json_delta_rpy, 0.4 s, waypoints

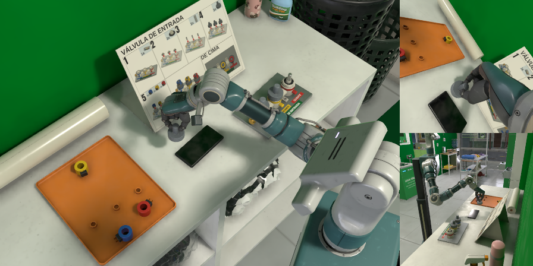R 535 -319 1039, 1 0 -100, 99 15 1, 6, tips 15 32 124, 16 60 125, 7 45 63, -10 42 56, -22 42 51. Base. Camera 147 392 2127, 23 -54 -81, -91 -41 1

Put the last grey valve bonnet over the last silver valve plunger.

{"arm": {"position": {"x": -83.8, "y": -127.7, "z": 14.1}, "rotation": {"roll": -0.4, "pitch": 0.0, "yaw": -10.7}, "grip": 0.00, "thumb": {"thumb_x": 1.8, "thumb_y": 13.8, "thumb_z": -4.1}, "index": {"index_x": 1.9, "index_y": -12.2, "index_z": -4.3}, "middle": {"middle_x": 0.0, "middle_y": 0.0, "middle_z": -0.1}, "ring": {"ring_x": -0.5, "ring_y": -0.5, "ring_z": 0.6}, "little": {"little_x": 0.4, "little_y": 0.0, "little_z": -0.2}}, "base": {"forward": -0.1, "left": 0.0, "turn_left": 0.0}}
